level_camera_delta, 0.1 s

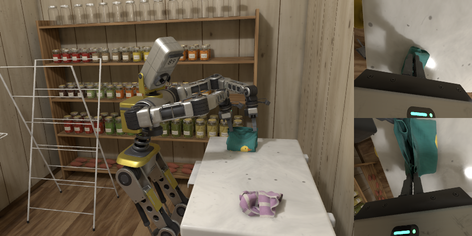R 277 576 1601, 25 97 7, -22 13 -97, 5. L 403 574 1578, 10 98 -17, -22 -15 -97, 5. Base. Camera 1535, -1 30 95, 100 4 0

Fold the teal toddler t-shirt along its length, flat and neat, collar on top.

R497477485495500501495 L497476484503500500502 B500500500
